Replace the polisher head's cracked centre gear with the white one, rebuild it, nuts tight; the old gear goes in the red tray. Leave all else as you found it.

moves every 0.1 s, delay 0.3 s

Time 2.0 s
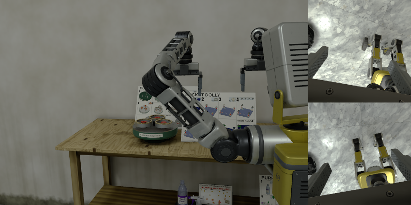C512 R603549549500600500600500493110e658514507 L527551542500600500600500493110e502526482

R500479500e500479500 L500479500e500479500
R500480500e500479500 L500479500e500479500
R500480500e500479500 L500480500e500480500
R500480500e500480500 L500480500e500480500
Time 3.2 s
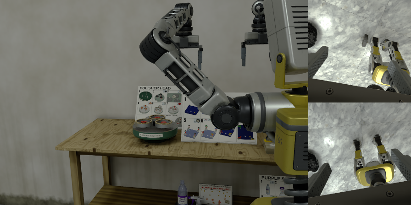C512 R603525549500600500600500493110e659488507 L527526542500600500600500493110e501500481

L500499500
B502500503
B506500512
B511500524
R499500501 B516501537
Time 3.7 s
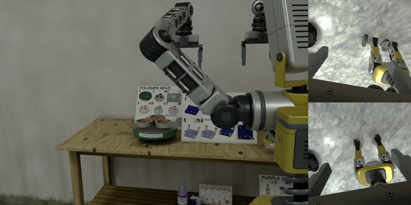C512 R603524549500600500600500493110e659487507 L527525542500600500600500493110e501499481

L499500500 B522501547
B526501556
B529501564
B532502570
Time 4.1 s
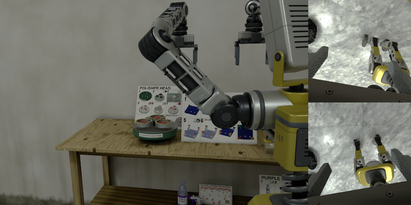C512 R596524554500600500600500501110e656487515 L521525540500600500600500502110e500499478

R499500500 L499500499 B534503574
B535503576
B535502576
R500500499 B534502574
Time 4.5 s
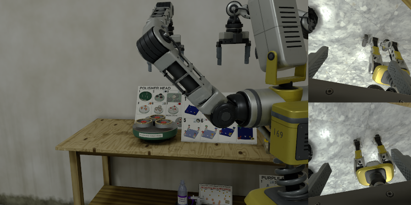C512 R578524563500600500598500521110e645487536 L507525534500600500598500522110e499500470

B532502570
B529502564
B526502556
B522501547
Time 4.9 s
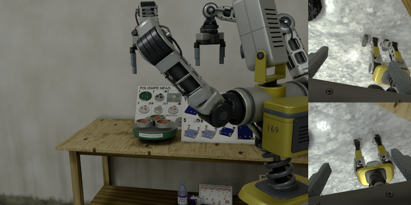C512 R558524569500600499591500541110e626487558 L494525526500600500591500541110e500500460

B517500537
L501499501 B511500526
R501499500 B506500514
R501499500 B503500501
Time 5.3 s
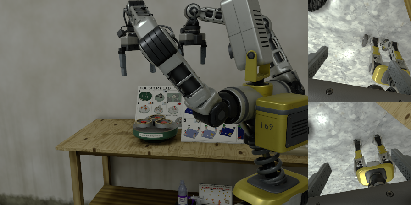C512 R538524570500600500582500557110e609487572 L484526516500600500582500558110e501500453

B505500489
R501500501 L500500501 B510500478
B515500468
L499501503 B520499458
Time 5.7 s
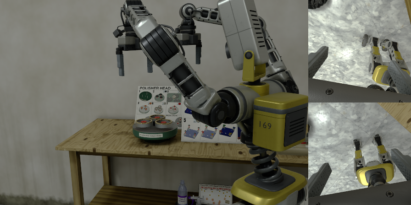C512 R535524570500600500580500560110e604487575 L483525515500600500580500560110e502499452

B525499449
R501500502 B529499441
B532498434
L500500501 B534497429
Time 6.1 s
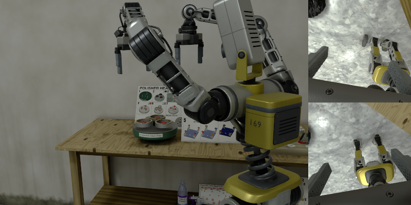C512 R538524582500600500586500550110e607487579 L480525533500600500586500551110e494499466

B535497425
B536498423
B537498422
B537497424
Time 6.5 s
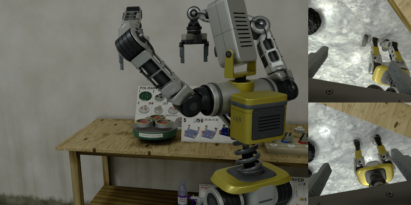C512 R547524605500600500595500532110e614487587 L480525569500600500595500532110e480499498

B535497427
B532498431
B530498436
B527499444
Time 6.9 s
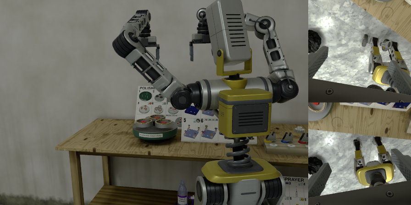C512 R563524627500600499600500509110e624487594 L489525608500600500600500509110e473499539

B522499453
B517499462
B513500472
R499500498 B508500483
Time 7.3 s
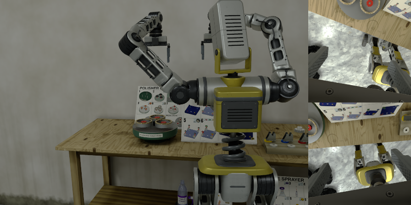C512 R577524641500600499600500492110e633487598 L502525634500600500600500492110e474499574

L498500499
hold
hold
hold
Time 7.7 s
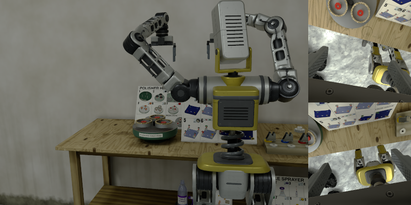C512 R586524647500600499598500482110e637487599 L510525647500600500599500483110e477499589

hold
R500500501
hold
hold
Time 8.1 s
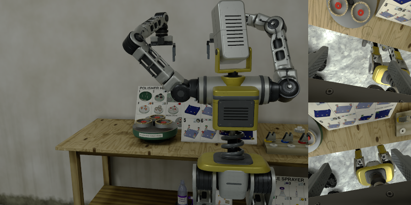C512 R586524646500600500598500483110e637487599 L510525646500600500599500483110e477499589

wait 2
L497500500
L492501500501499499500
L488502500502498499500e495505493
L483504499502498499500e494505490
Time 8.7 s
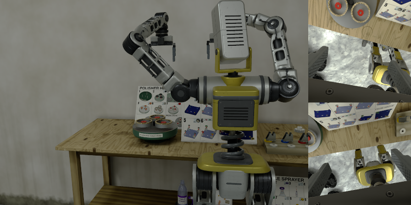C512 R586524646500600500598500483110e637487599 L510525647500600500599500483110e477499589

L479505499502498498500e492508490
L475507499502497497500e489511489
L472509499502497497500e488514488
L470512498503497497500e487516487
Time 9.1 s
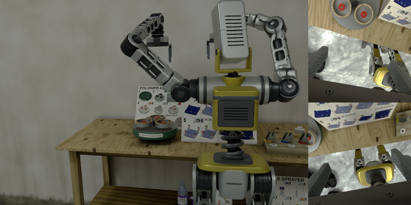C512 R586524646500600499598500483110e637487599 L505526647501600502599499485110e475501587

L468515497503498497500e486519487
L467519497502499497500e486521488
L468524498501499496500e486524489
L470528499501500496500e486526491
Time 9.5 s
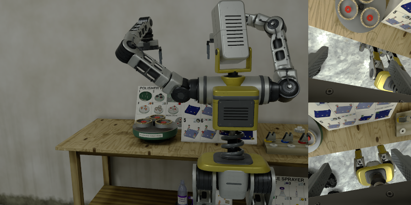C512 R586524646500600499598500483110e637487599 L491531646507600507599494490110e469508581

L472531500501502496500e486528493
L476534501501503496500e487529496
L480537503500505496500e488531499
L485539506500507497500e489531503
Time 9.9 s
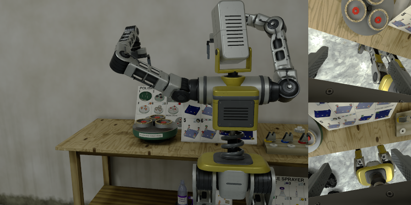C512 R586524646500600499598500483110e637487599 L479541645513599509599488490110e463518577

L490539508500508498500e490531507
L495539510500510499500e492529510
L500538513500511499500e494526513
L504535515500512500500e496523516
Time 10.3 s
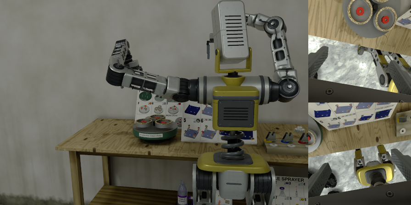C512 R586524646500600500598500483110e637487599 L469559647521597508596481481110e457532576

L507532516500514501500e497520518
L509529516500515502500e498518520
L511526517501515503500e499515521
L512523517501514504500e500512521
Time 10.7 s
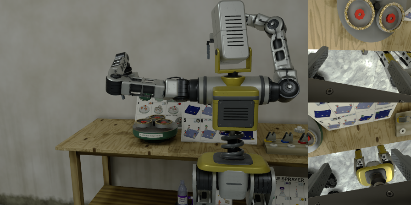C512 R586524646500600500598500483110e637488599 L469573652523597505592480466110e455544581

L511518517501514505500e501508520
L510514516501514506500e501504520
L510512515501513506500e503502518
L509509513501512506500
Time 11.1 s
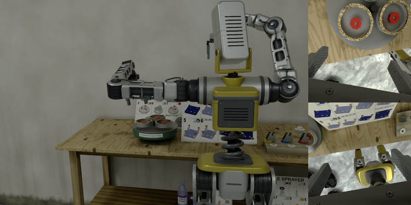C512 R586524646500600500598500483110e637488599 L475586661519598500581485444110e454551590

L507507512501511506500
L506504511501510506500
L504503509501508505500e502498510
L503502507501507504500e502498508
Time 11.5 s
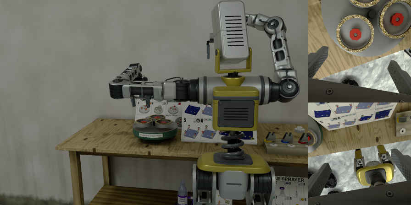C512 R586524646500600500598500483110e637488599 L479591667509600499570492429110e456552599

L502502505501506503500e502499506
Re500501500 L502501504501504503500e501496503
hold
hold
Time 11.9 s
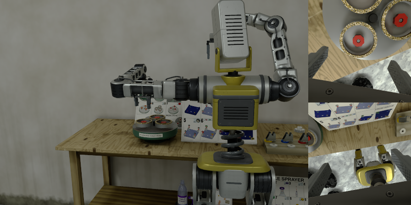C512 R586524646500600500598500483110e637487599 L481592671502600500561498421110e457552604

hold
L500501500
hold
L500501500500500500460
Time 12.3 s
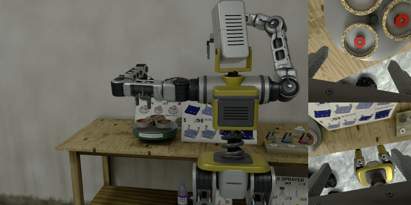C512 R586524646500600500598500483110e637487599 L481592671500600500559500419110e457551604

R504504504 L500508500500500500460
R509509510 L499518500499500500460
R515515518 L499523500499500500471
R520520525 L500524500
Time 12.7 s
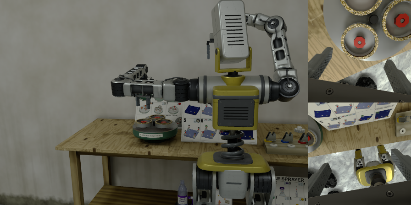C512 R586524646500600500598500483110e637487599 L481593672500600500559500419080e457551604

R523523528 L500516500
R524525529501500500500e512509512
R525525529e510510512
R525525529e510512515
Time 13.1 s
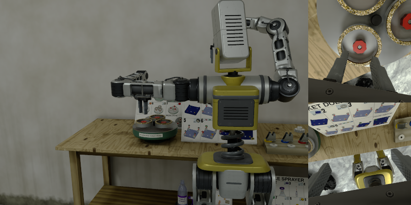C512 R593532655500600499598500483110e642489603 L481602671500600499559499419041e457552604

R524525529e510514516
R523524528e508514516
R520519523e506512513
R514514517
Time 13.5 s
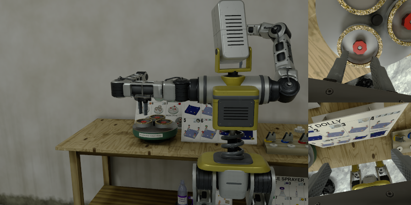C512 R604543668500600500598500483110e647494609 L481603672500600499559499419041e457552604

R508508509
hold
R500500500
hold
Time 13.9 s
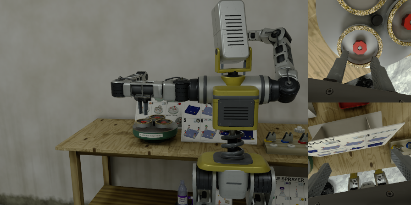C512 R612551677500600500598500483110e650500615 L481603672500600500559500419041e457552604

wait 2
L501504500500503500500
L501508500500507500500
L500512501500511500500
L500514501500513500500
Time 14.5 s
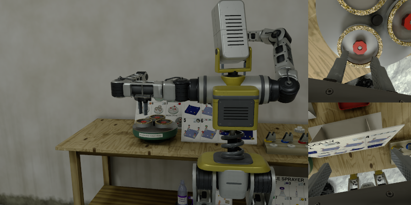C512 R612551677500600500598500483110e650500616 L481603672500600499559499419041e457552604

L501516500500515500500
L501517500500516500500
L500516500501515500500
L500515500501514500500
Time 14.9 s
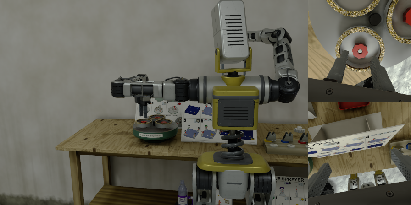C512 R612551677500600500598500483110e650500616 L481607672500600499546499411041e457552604

L500512500500511500500
L500509500500508500500
L500505500500504500500
hold
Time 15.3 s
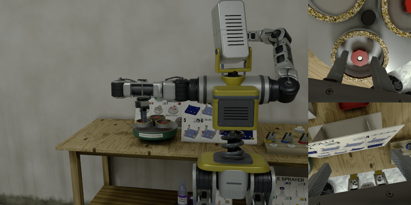C512 R612551677500600500598500483110e650500616 L481614672500600500525500403041e457553604

hold
L500499500500500500460
hold
hold
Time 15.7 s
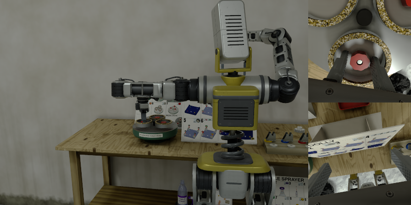C512 R612551677500600500598500483110e650500616 L481617672500600500517500401041e457553604

hold
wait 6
L500499500500479500500
L500499500500458500500
L500499500500450500500
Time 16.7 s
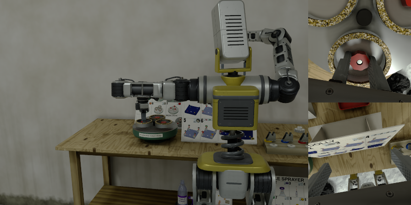C512 R612551677500600500598500483110e650500616 L481617672500600500517500401030e457553604

L500499500500450500500
L500499500500449500500
L500499500500449500500
L500499500500450500500
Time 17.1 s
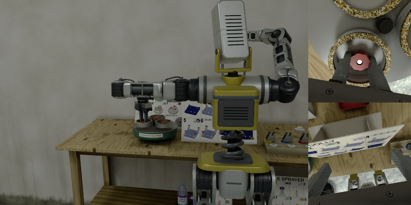C512 R612551677500600500598500483110e650500616 L481617672500600500570500428030e457553604

L500499500500450501500
L500499500500449501500
L500499500500449500500
L500499500500450501500
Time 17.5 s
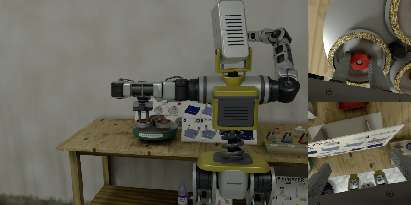C512 R612551677500600500598500483110e650500616 L481617672500600500600500496030e457554604

L500499500500450501500
L500499500500450500500
L500499500500450500500
L500499500500449500500
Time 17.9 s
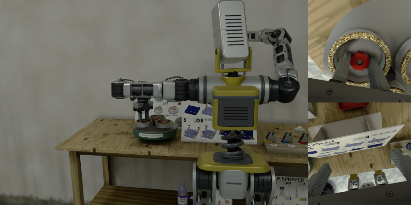C512 R612551677500600500598500483110e650500616 L481617672500600500575500567030e457554604

L500499500500449500500
L500499500500450500500
L500499500500450500500
L500499500500449500500
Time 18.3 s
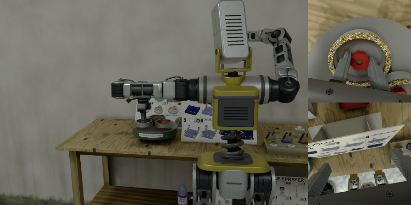C512 R612551677500600500598500483110e650500616 L481617672500600500508500600030e457554604

L500499500500452500500
L500499500500466500500
L500499500500482500510
L500499500500493500500
